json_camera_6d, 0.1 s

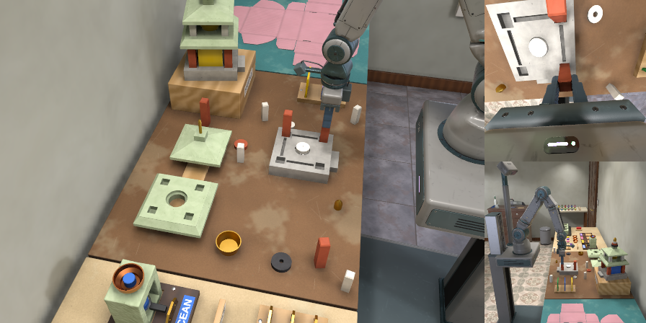R 225 -111 1171, 0 69 72, 21 -70 68, 21. Base. Camera 873, 0 -69 -72
{"arm": {"position": [0.225, -0.111, 1.171], "rotation": [-0.977, -0.152, 0.150, 0.213, -0.703, 0.678], "gripper": 0.021}, "base": [0.000, 0.000, 0.000]}

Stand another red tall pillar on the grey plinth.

{"arm": {"position": [0.225, -0.109, 1.173], "rotation": [-0.977, -0.151, 0.148, 0.212, -0.704, 0.678], "gripper": 0.011}, "base": [0.000, 0.000, 0.000]}
